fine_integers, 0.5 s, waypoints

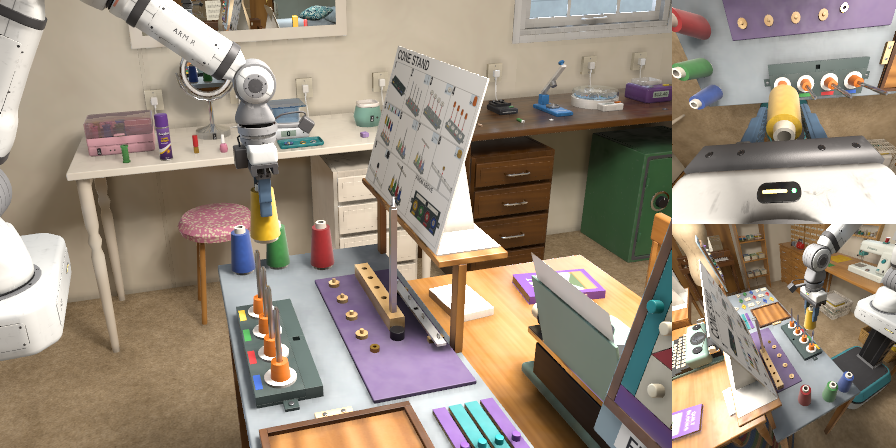R 547 -57 251, 0 0 -100, -5 -100 0, 47. Camera 355 -1150 671, 27 88 -39, 95 -30 -3
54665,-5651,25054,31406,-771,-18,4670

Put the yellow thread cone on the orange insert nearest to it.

52772,-4936,23343,31403,-777,-74,4007
